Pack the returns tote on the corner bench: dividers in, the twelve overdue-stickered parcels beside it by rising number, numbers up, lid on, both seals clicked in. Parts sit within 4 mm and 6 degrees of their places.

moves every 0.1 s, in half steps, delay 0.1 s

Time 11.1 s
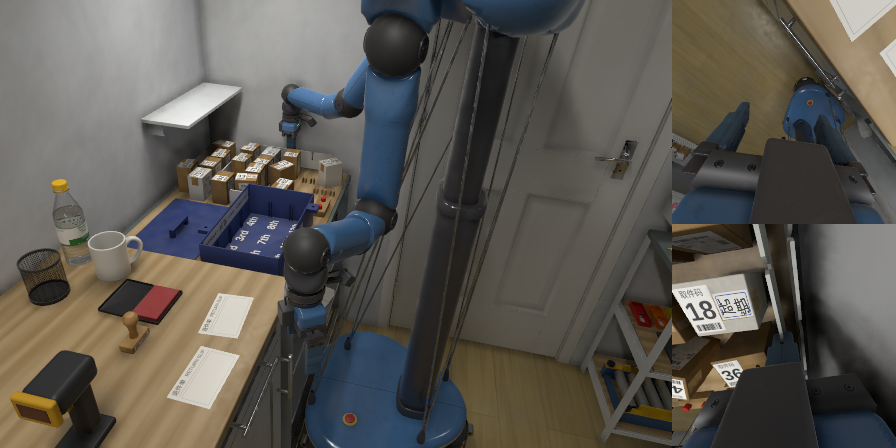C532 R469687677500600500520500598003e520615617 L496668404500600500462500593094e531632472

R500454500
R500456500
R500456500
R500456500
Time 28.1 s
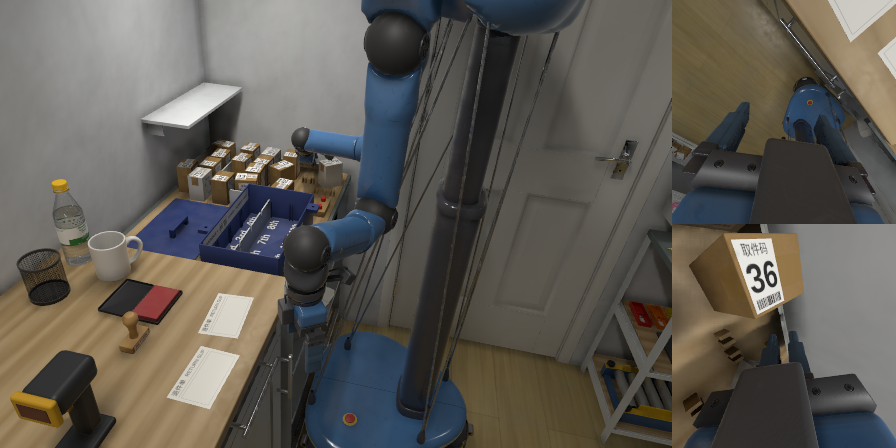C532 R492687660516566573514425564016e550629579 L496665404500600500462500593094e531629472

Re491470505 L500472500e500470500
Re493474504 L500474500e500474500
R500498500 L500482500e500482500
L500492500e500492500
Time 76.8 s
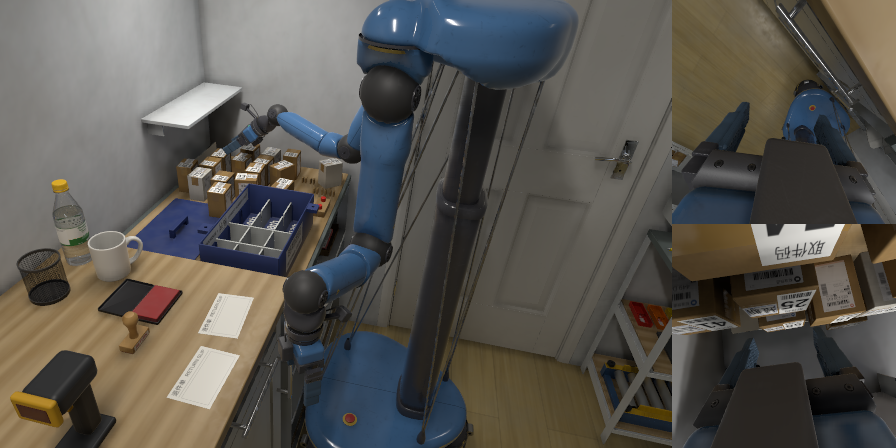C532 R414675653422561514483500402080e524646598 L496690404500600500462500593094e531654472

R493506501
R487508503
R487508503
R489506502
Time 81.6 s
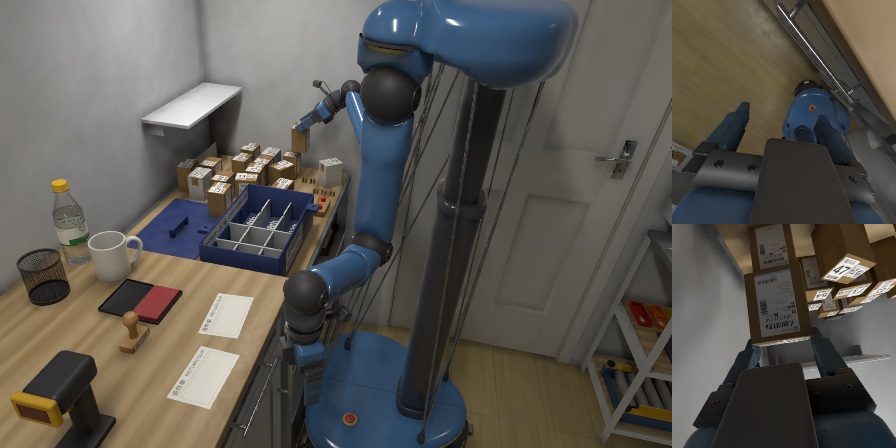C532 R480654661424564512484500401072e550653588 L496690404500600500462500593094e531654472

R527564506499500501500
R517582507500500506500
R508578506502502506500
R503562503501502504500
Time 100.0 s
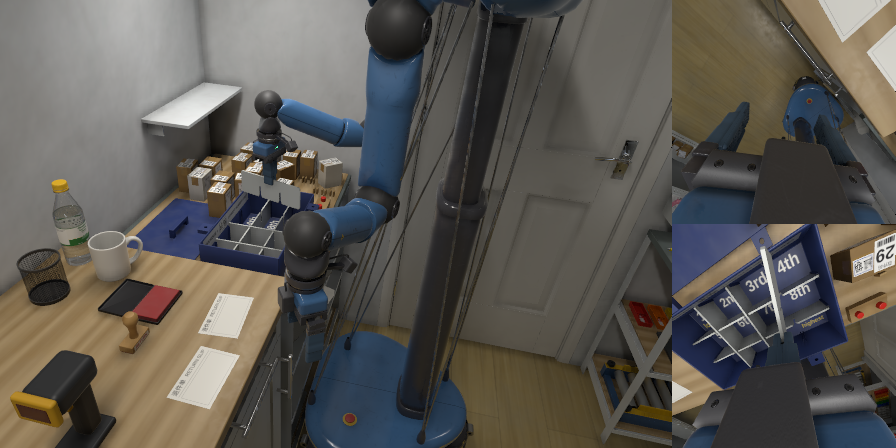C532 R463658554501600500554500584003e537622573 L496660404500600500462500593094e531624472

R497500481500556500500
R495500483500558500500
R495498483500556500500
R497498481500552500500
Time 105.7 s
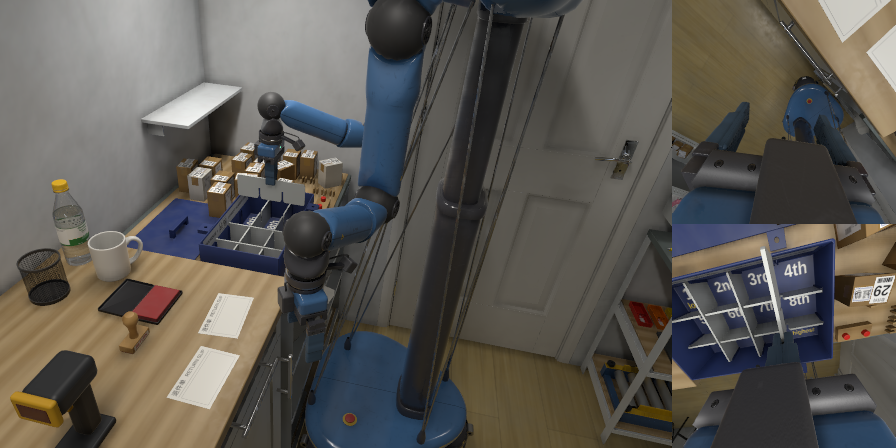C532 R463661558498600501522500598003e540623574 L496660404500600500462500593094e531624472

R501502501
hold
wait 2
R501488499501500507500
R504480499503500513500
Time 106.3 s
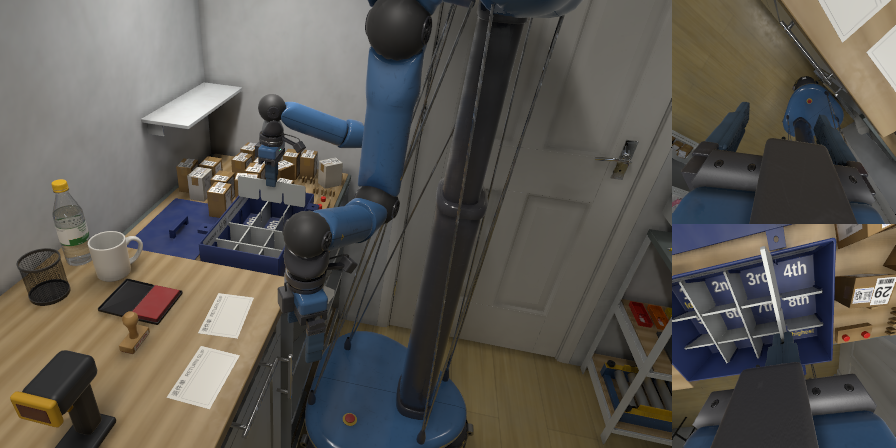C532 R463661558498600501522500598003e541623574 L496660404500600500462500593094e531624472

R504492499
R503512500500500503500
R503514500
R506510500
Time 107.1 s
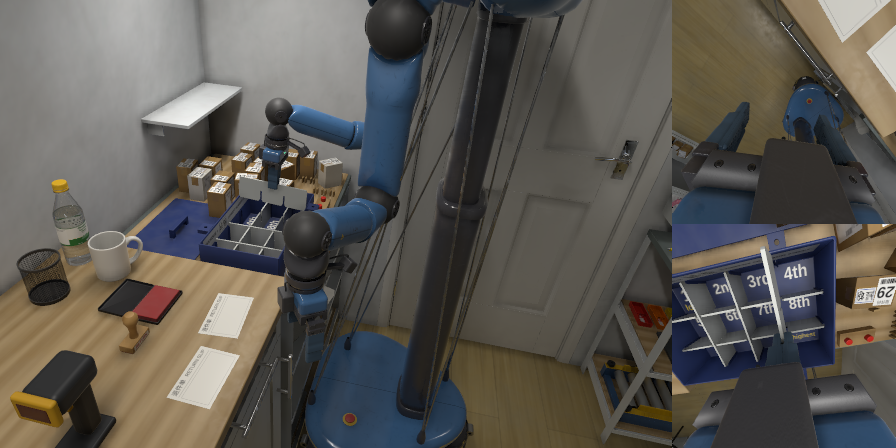C532 R464665557493600502522500598003e544623575 L496660404500600500462500593094e531624472

R496532501499500493500
R497528500499500496500
R499526501
R501524501
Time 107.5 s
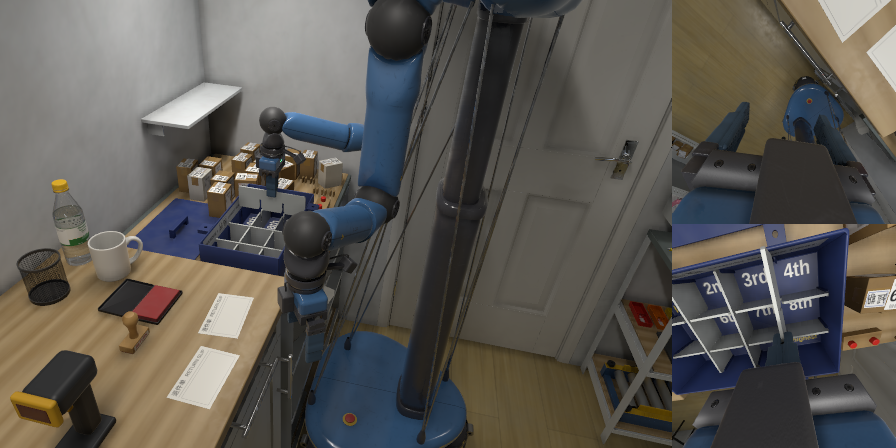C532 R464671558498600501522500598003e542623574 L496660404500600500462500593094e531624472

R501524501
R500522500
R500514500
hold
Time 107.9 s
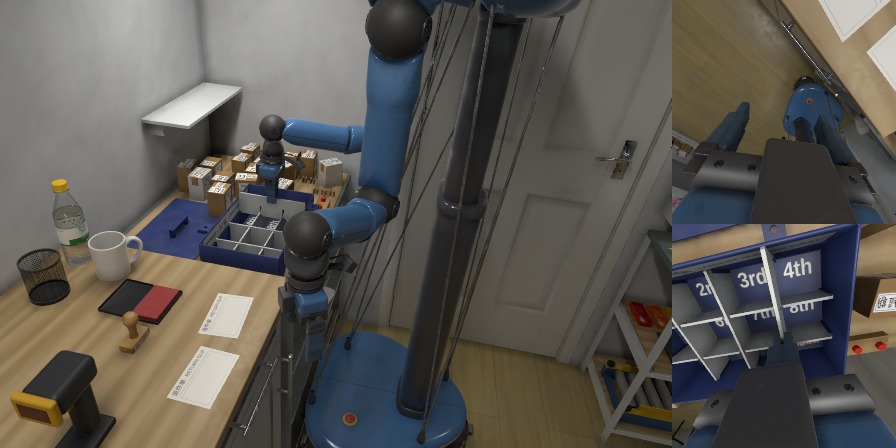C532 R464676558498600501522500598003e543623574 L496660404500600500462500593094e531624472

hold
hold
R500516500
R500534500
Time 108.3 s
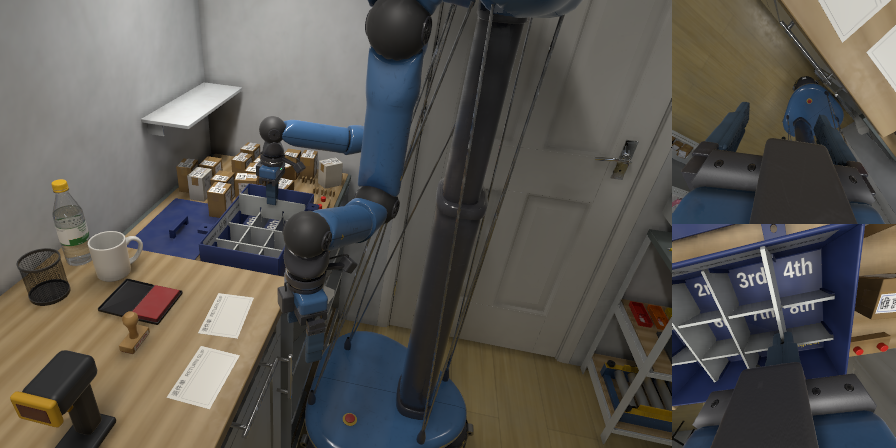C532 R464677558498600501522500598003e543623574 L496660404500600500462500593094e531624472

R500542500
R500542500
R500534500
R500522500
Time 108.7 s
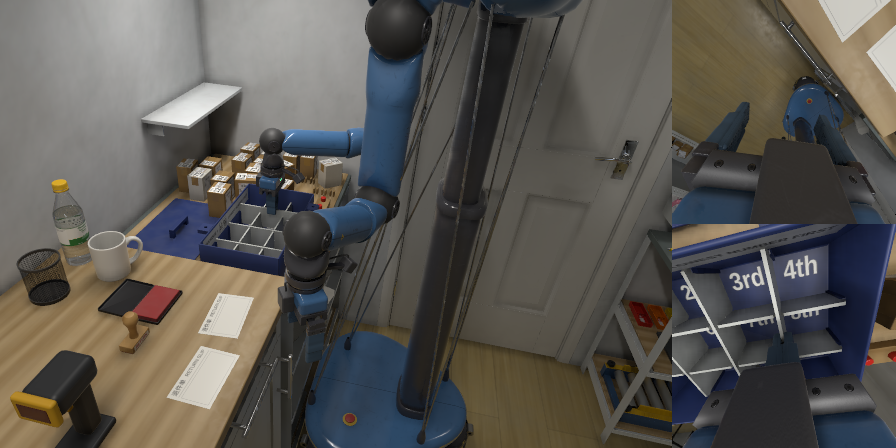C532 R464687558498600501522500598003e543623574 L496660404500600500462500593094e531624472

R500514500
R500508500500500500510
R500504500500500500509
hold
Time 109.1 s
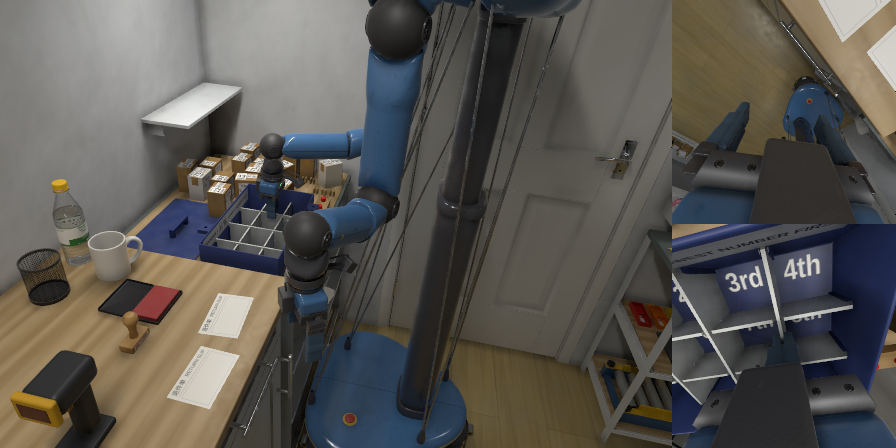C532 R464689558498600501522500598003e542623574 L496660404500600500462500593094e531624472

hold
hold
hold
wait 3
R500480500
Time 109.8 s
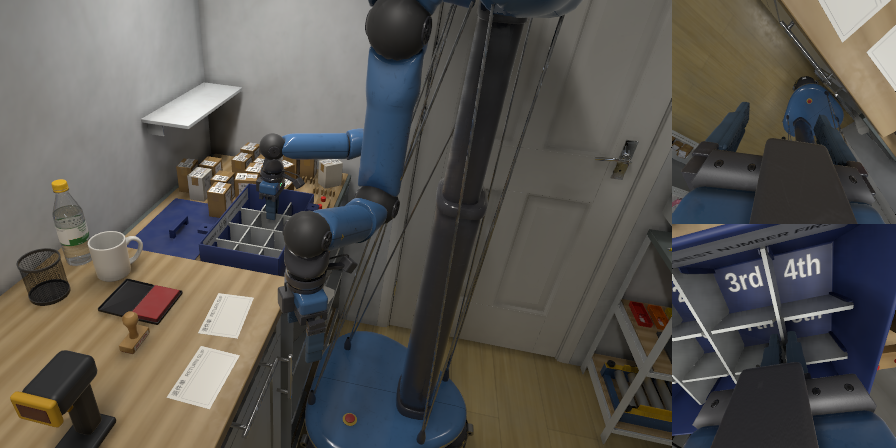C532 R464690558498600501522500598012e542623574 L496660404500600500462500593094e531624472

R499460501500500500540
R485446508500500500540
R468440518500500500540
R439442530500498500540
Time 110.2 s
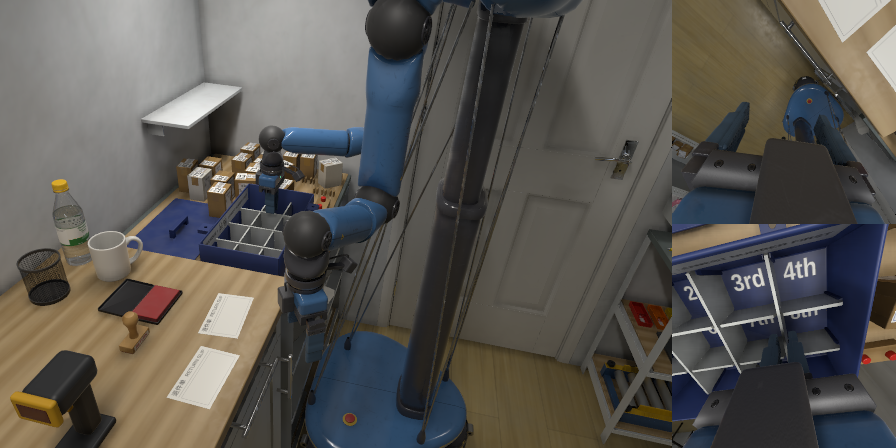C532 R462682558498600501522500598021e542623574 L496660404500600500462500593094e531624472

R412448543500496497540
R401456551500496497530
R398464553499496499500
R398472553500496500500
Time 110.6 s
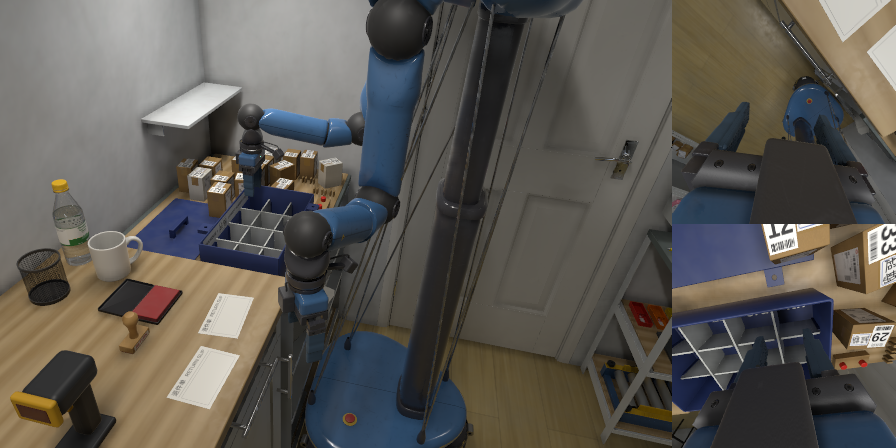C532 R445671567499600500520500598059e525619574 L496660404500600500462500593094e531624472

R402478549500496500500
R423490539
R442504530
R463512519
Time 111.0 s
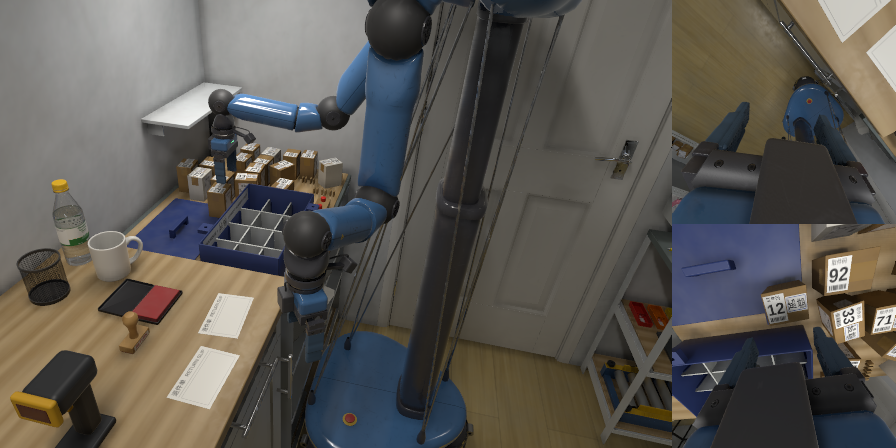C532 R425666578500600499517501599080e505609577 L496660404500600500462500593094e531624472

R478514511
hold
R499502501
R501500499
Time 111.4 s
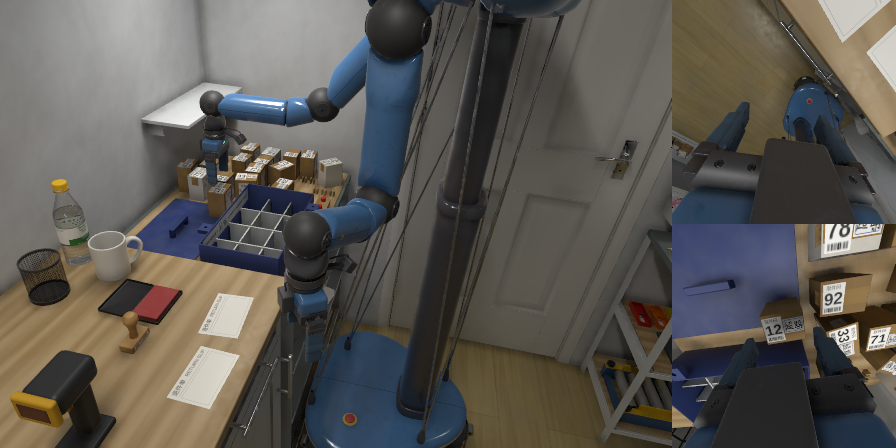C532 R419669581500600500517500599080e499605579 L496660404500600500462500593094e531624472

hold
hold
R500500500
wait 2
R500514500501498499500
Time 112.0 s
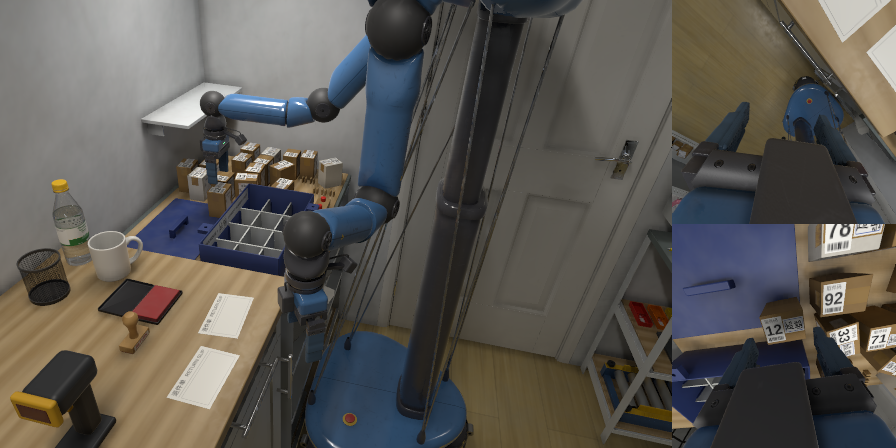C532 R419669581500600500517500599080e499605578 L496660404500600500462500593094e531624472

R499530499
R499536499
R500536500
R500530500
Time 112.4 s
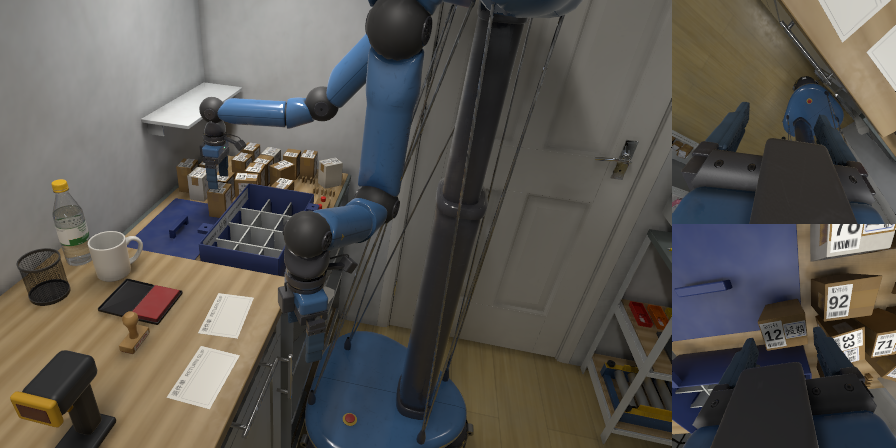C532 R419674581500600500516500599080e498604578 L496660404500600500462500593094e531624472

R500524500
R500518500
R500512500500500500497
R500508500
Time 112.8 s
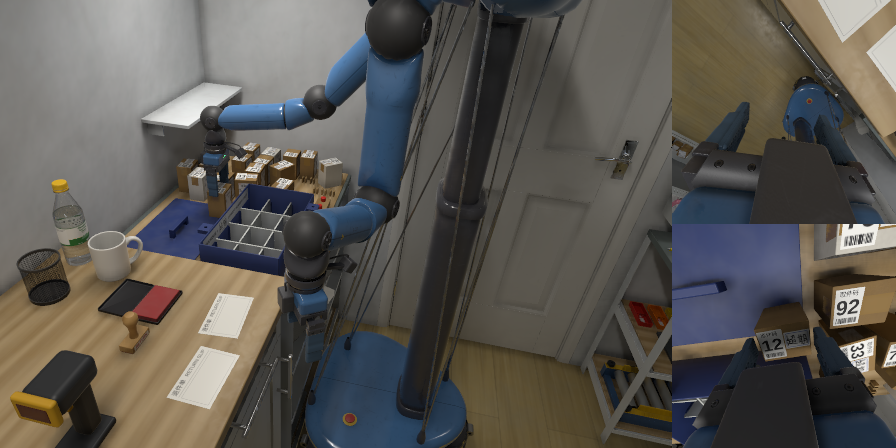C532 R419680581500600500516500599080e496603578 L496660404500600500462500593094e531624472

R500506500
hold
hold
R501498501500500500497
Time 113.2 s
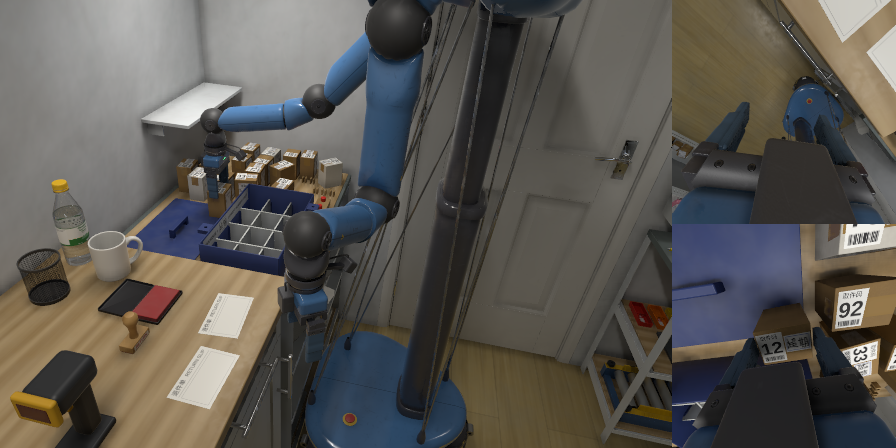C532 R419682581500600500516499599077e496603578 L496660404500600500462500593094e531624472

hold
R500500500500500500497
hold
R500500500500500500497
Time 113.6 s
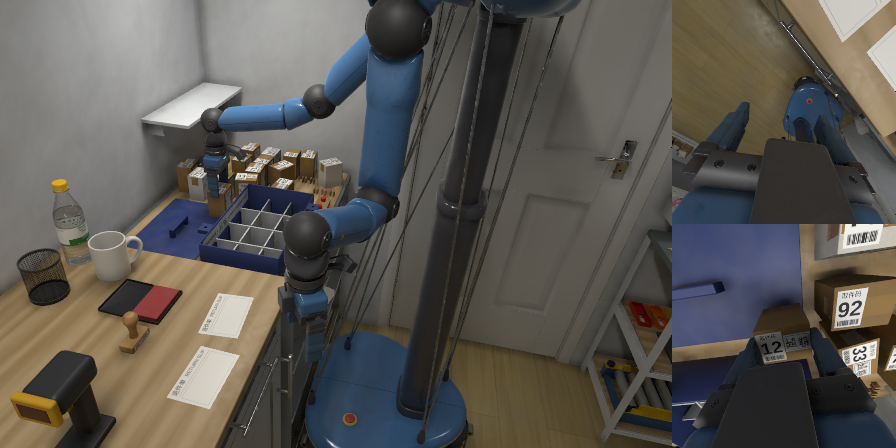C532 R419682581500600500516499599071e496603578 L496660404500600500462500593094e531624472

hold
R501500499500500500497
R501498499500500500497
R501486499500500500497
R500468497
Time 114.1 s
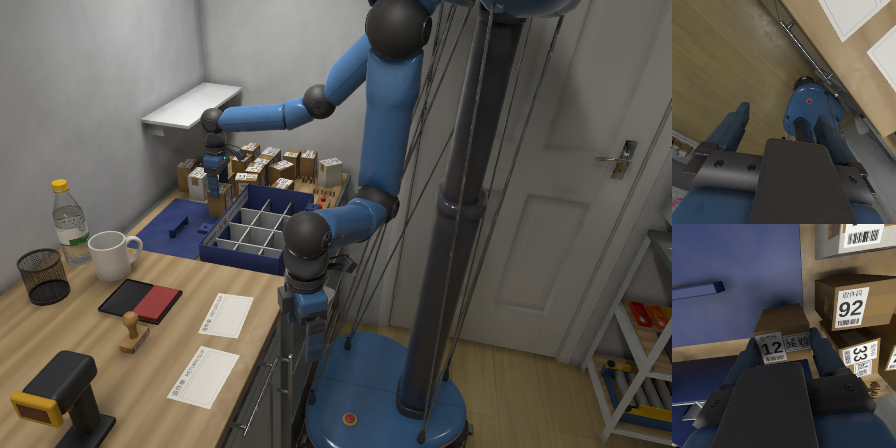C532 R419681580500600500516499599070e497604578 L496660404500600500462500593094e531624472

R503448482500500500497
R506434465
R512424441500502500500
R515418420499504501500
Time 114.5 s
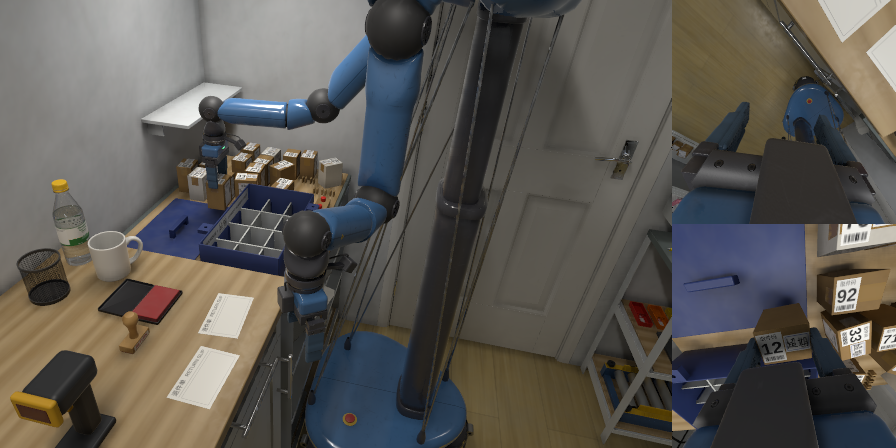C532 R420669575500600500516499599070e499605577 L496660404500600500462500593094e531624472

R516424406497504500500
R517434399497504500500
R522450392497504500500
R525466387496502498500
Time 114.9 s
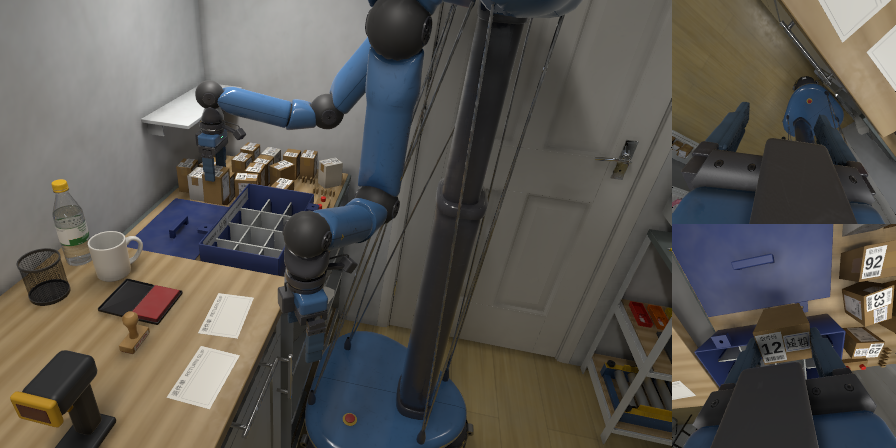C532 R424654554499600499520501598070e502607569 L496660404500600500462500593094e531624472

R527476385494500500500
R527484383493502501500
R527492383494502502500
R525496387496502501500
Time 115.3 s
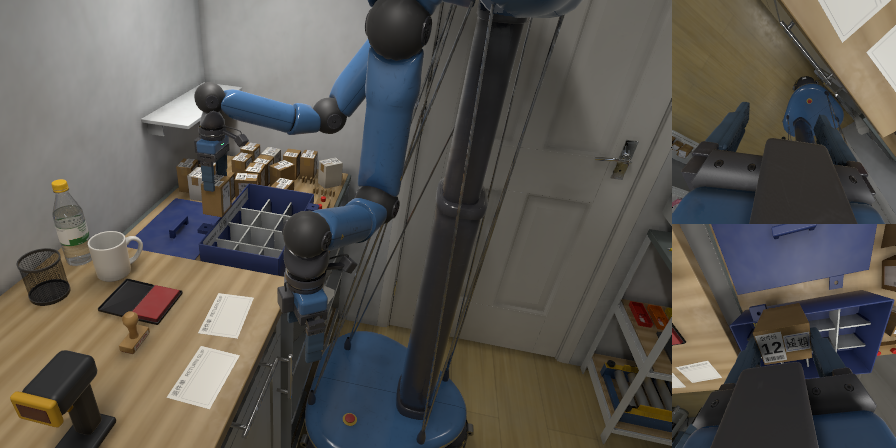C532 R430649525499600495521505598070e504606557 L496660404500600500462500593094e531624472

R521506409
R515516436497500500500
R508520461
R506518479
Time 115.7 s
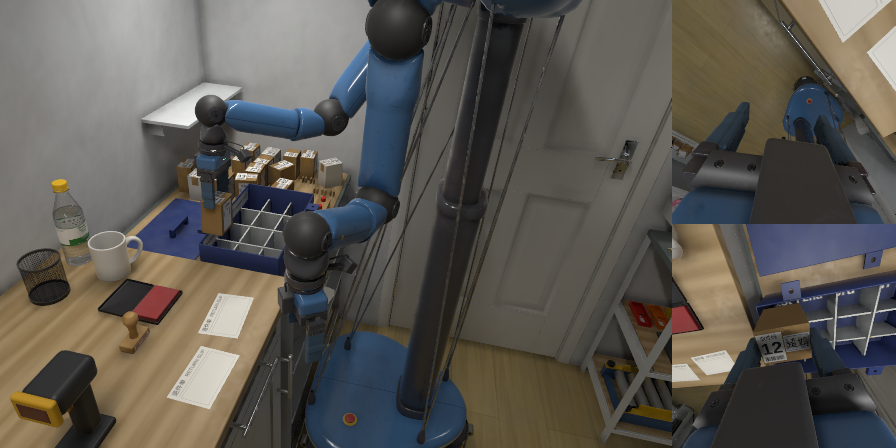C532 R433652510499600494521506597070e504605551 L496660404500600500462500593094e531624472

R502510493
hold
R500498500
hold
hold
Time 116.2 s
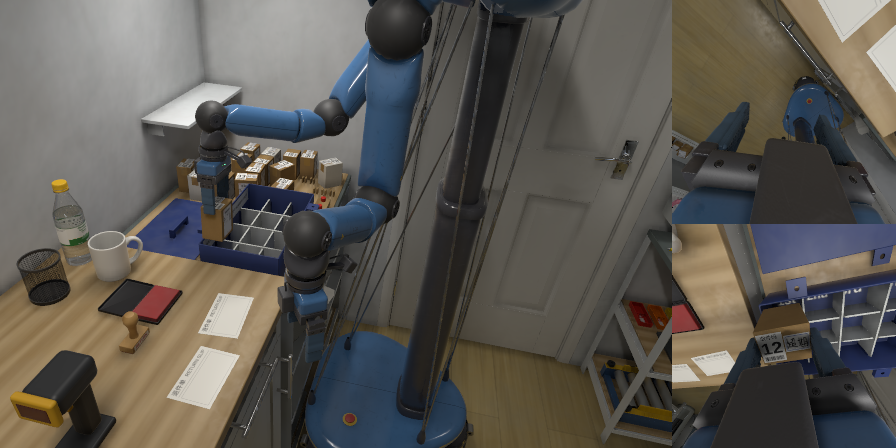C532 R434654509499600493521507597070e504604550 L496660404500600500462500593094e531624472

hold
R501518501
R504538502
R506554500
R501562499
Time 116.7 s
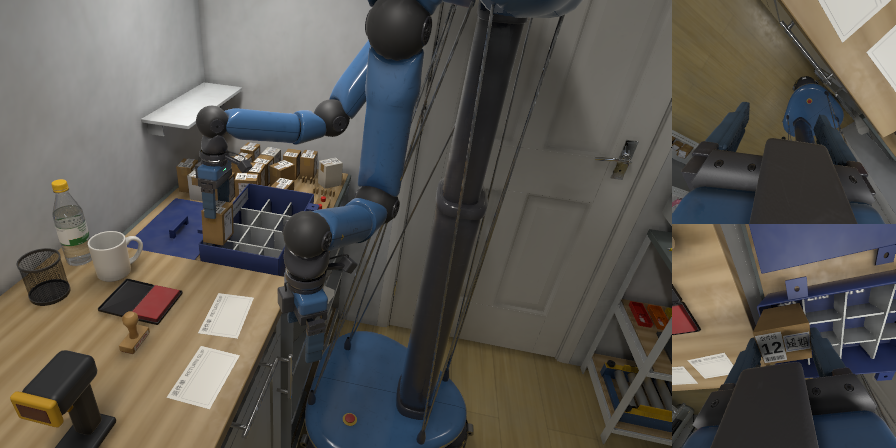C532 R434658509499600493521507597070e505605551 L496660404500600500462500593094e531624472

R500564500
R500558500
R500548500
R500540500
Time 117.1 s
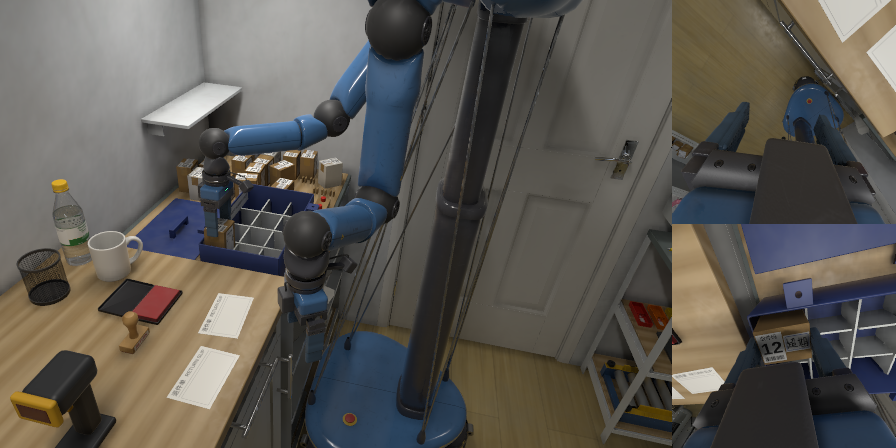C532 R434672509499600493521507597070e505605550 L496660404500600500462500593094e531624472

R501532501
R501526501
R500520500
R500516500
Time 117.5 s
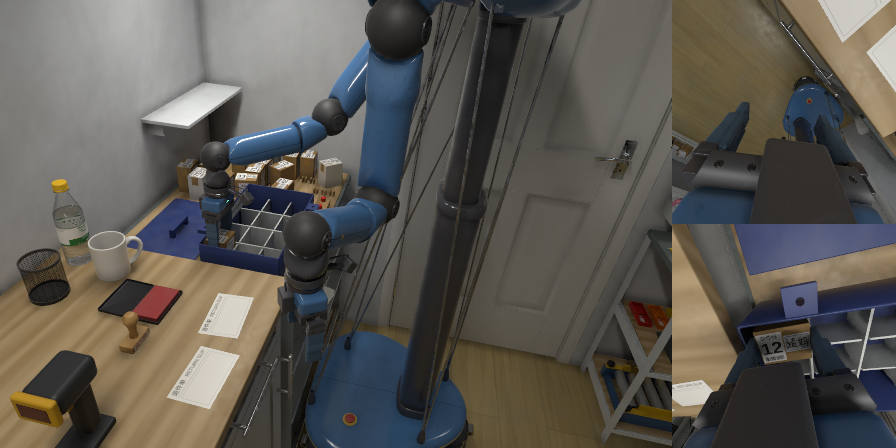C532 R434680509499600493521507597070e504604550 L496660404500600500462500593094e531624472

R500512500
R500510500500500500504
hold
hold
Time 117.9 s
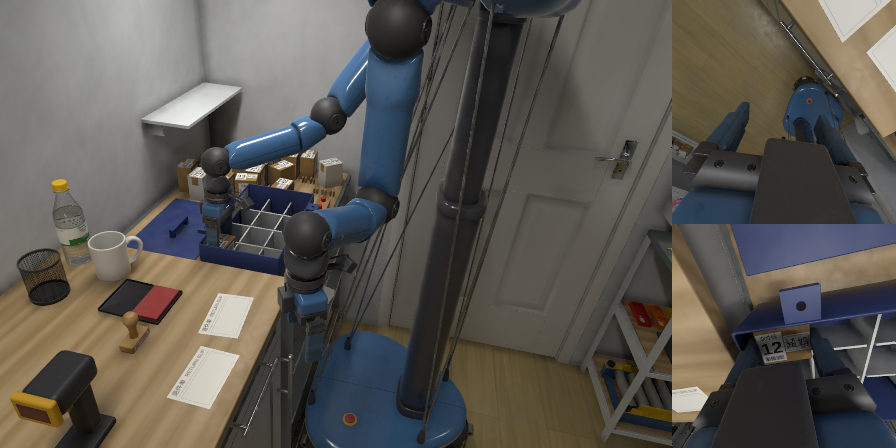C532 R434683509499600493521507597070e503603549 L496660404500600500462500593094e531624472

R501500499
hold
R501500501
hold
hold
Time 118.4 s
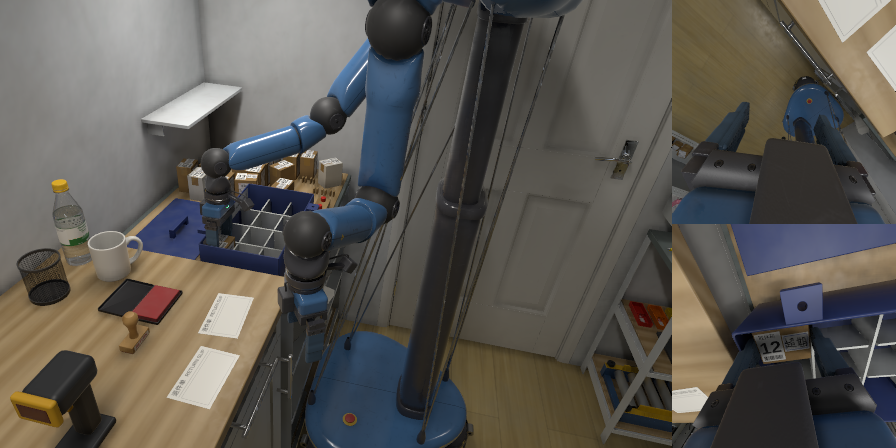C532 R434683509499600493521507597074e503603549 L496660404500600500462500593094e531624472

hold
R500480500
R501460501
R501452504500502500500
R502456511500504500491
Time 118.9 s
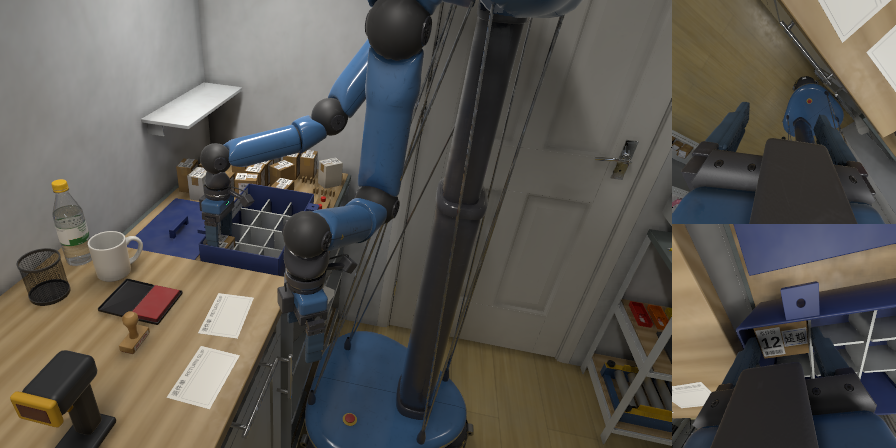C532 R434679509499600493521507597074e504604550 L496660404500600500462500593094e531624472

R505462536500510500500
R506472564501518499500
R510488596503528497500
R511500618502536496500
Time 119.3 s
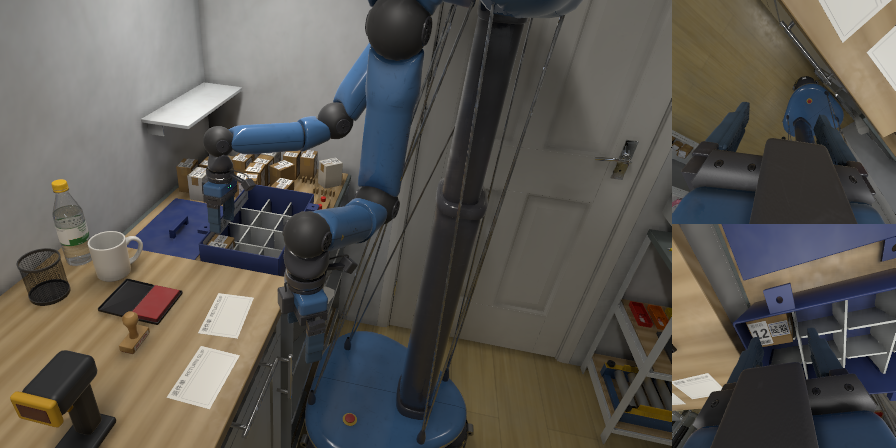C532 R435671516498600493529507595065e508608555 L496660404500600500462500593094e531624472

R515506628500538497500
R515506628501536499500
R514504627503536497500
R514502627503538497500
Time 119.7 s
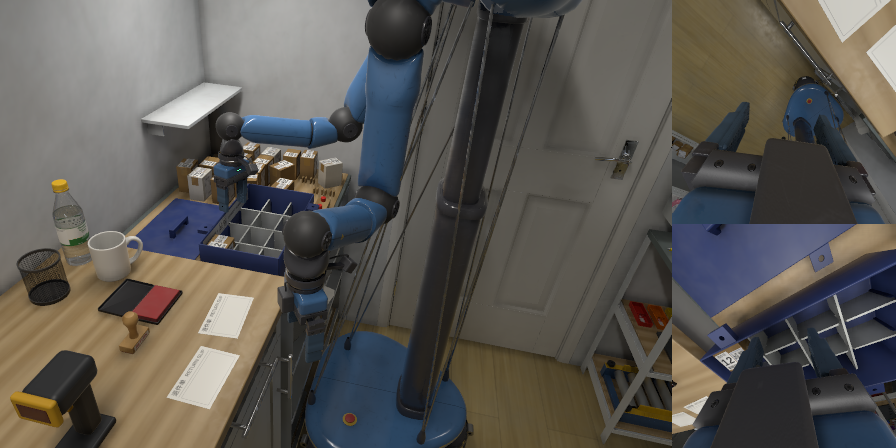C532 R438671543498600494554506584065e516615567 L496660404500600500462500593094e531624472

R514500627503538497500
R514500627503538497500
R514500627503538497500
R512502628501538499500
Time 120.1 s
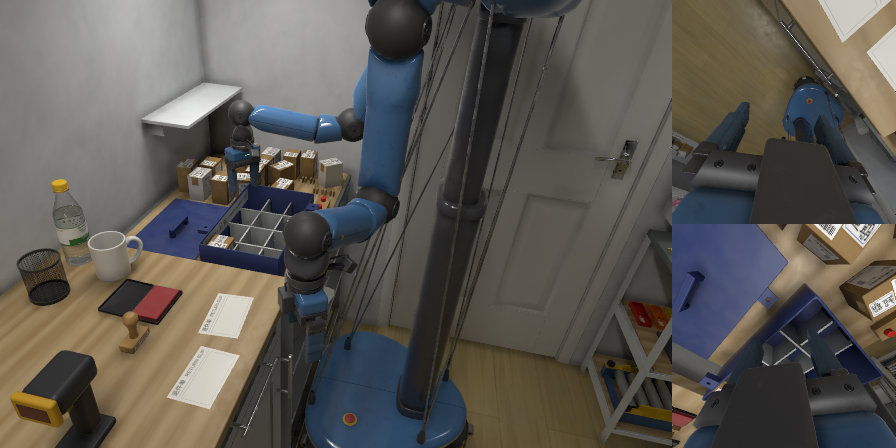C532 R441671571499600496576503565065e521618576 L496660404500600500462500593094e531624472

R512504628501538499500
R514502627503536497500
R514500627503536497500
R512500625501538499500
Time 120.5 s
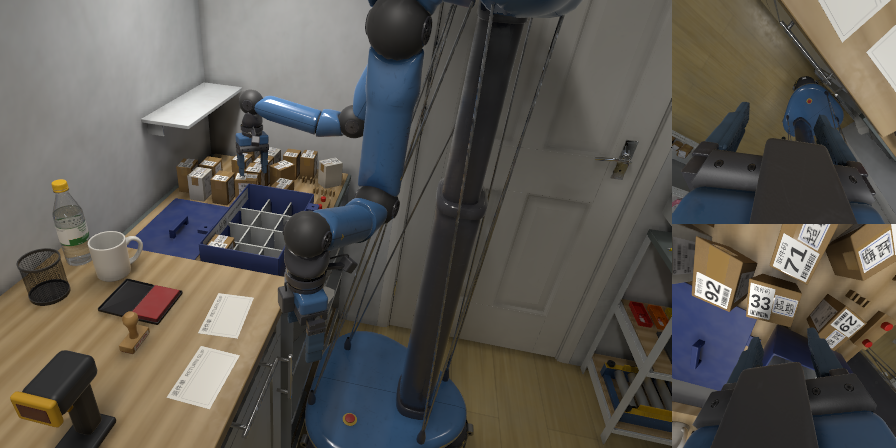C532 R445672603500600497593501538065e522617586 L496660404500600500462500593094e531624472

R511500627503542500500
R512498628504546499500
R512492628504546499500
R514488627503544500500
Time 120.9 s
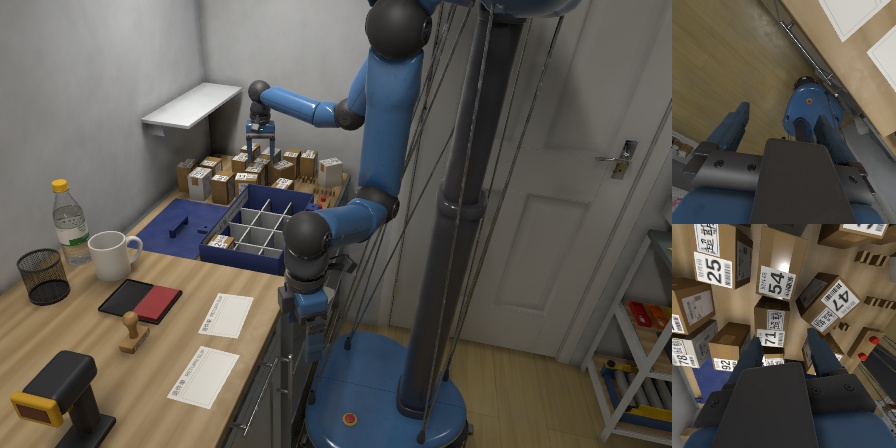C532 R447672631500600498600500505065e518614597 L496660404500600500462500593094e531624472

R514488624503540500500
R511490618501534499500
R510500596501522499500
R507510571503512500500
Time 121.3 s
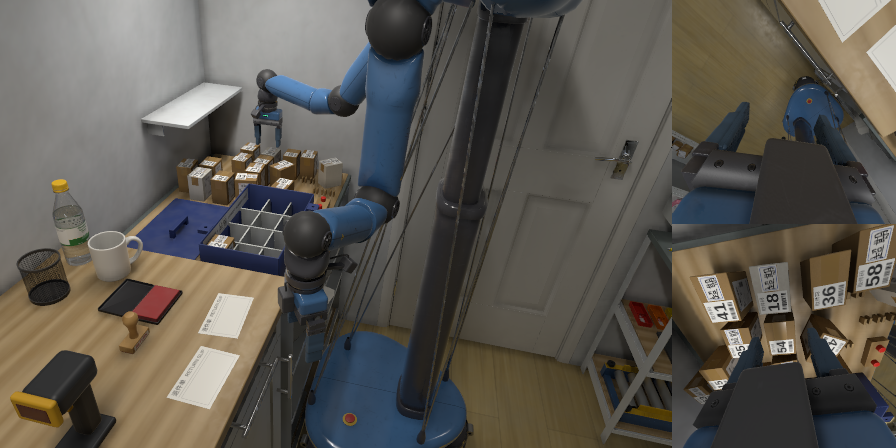C532 R450670655500600499598500479065e514609607 L496660404500600500462500593094e531624472

R504514544503506500500
R503514524
R502510509
hold
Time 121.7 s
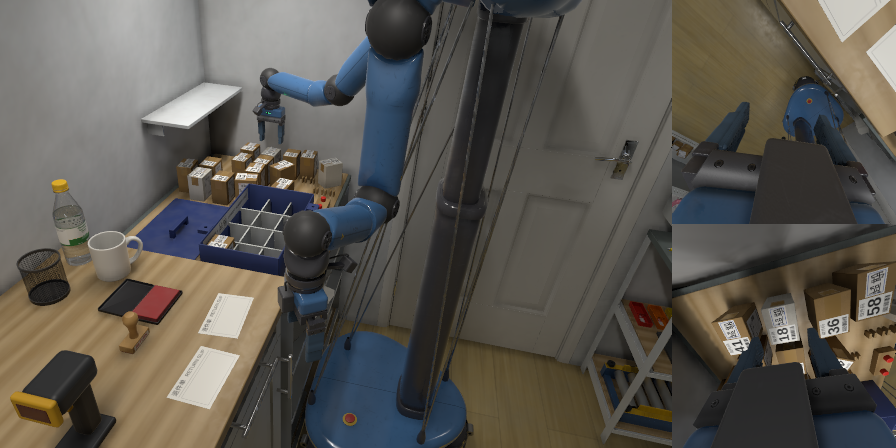C532 R451673666500600500596500473065e511604614 L496660404500600500462500593094e531624472

hold
hold
R500500500
hold
hold
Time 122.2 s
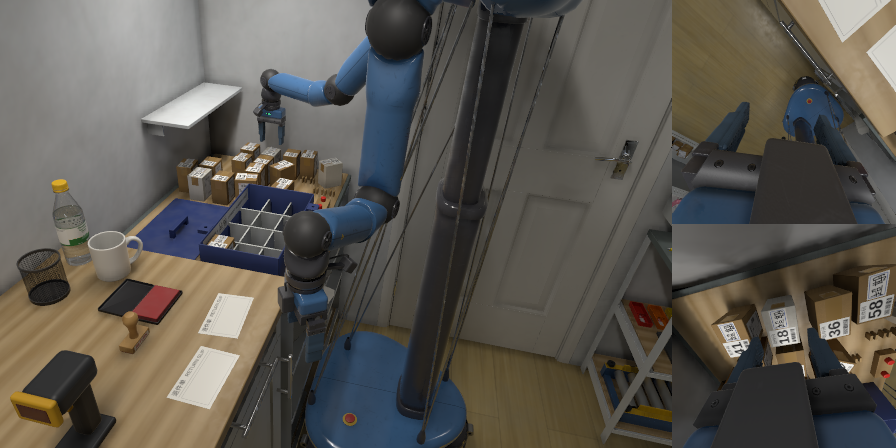C532 R451673666500600500596500474065e511604614 L496660404500600500462500593094e531624472

R499514501
R496528501
R496536501
R496536501
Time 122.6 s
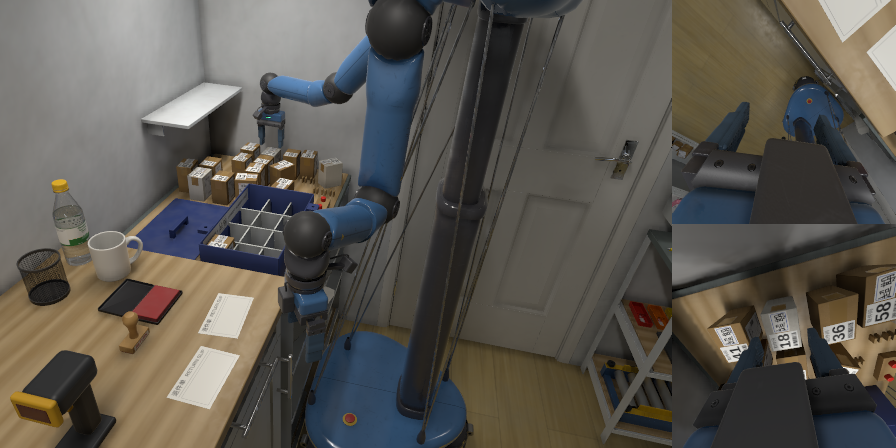C532 R451677666500600500596500474065e510603615 L496660404500600500462500593094e531624472

R500532500
R500524500
R500518500
R500514500500500500497
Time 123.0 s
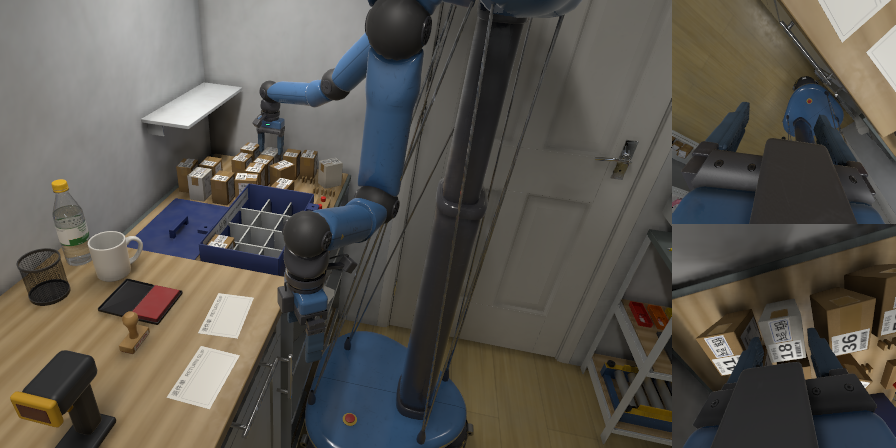C532 R450684667500600500596500474065e508601616 L496660404500600500462500593094e531624472

R500508500
R500504500
R500502500500500500497
hold
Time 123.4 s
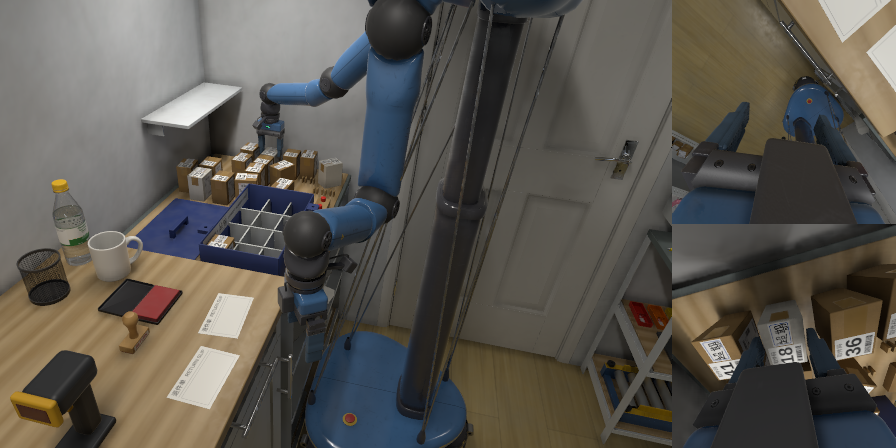C532 R450686667500600500596500474059e507599617 L496660404500600500462500593094e531624472

R500498500499500501497
hold
R500500500500500500497
R500500500
